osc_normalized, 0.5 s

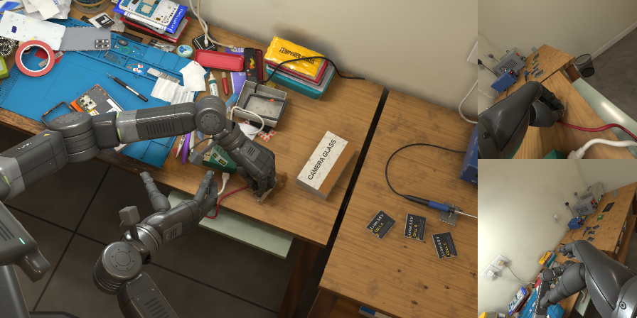R 454 84 373, 31 89 -33, 93 -36 -8, 96, tips 15 -12 123, 21 106 124, 4 106 125, -13 107 122, -28 104 102. L 668 150 15, 5 -24 -97, -60 77 -23, 0, tips 14 -45 123, 21 -55 126, 4 -50 124, -12 -47 122, -28 -49 109. Camera 253 -502 1685, 22 40 -89, 92 -40 5

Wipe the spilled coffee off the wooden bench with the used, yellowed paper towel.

[-0.003, 0.002, 0.001, 0.000, 0.000, 0.000, -1.00, 0.000, 0.000, 0.000, 0.000, 0.000, 0.000, 0.000, 0.000, 0.000, 0.000, 0.000, 0.000, 0.000, 0.000, 0.000, 0.029, 0.008, 0.001, 0.000, 0.000, 0.000, 1.00, 0.000, 0.000, 0.000, 0.000, 0.000, 0.000, 0.000, 0.000, 0.000, 0.000, 0.000, 0.000, 0.000, 0.000, 0.000]
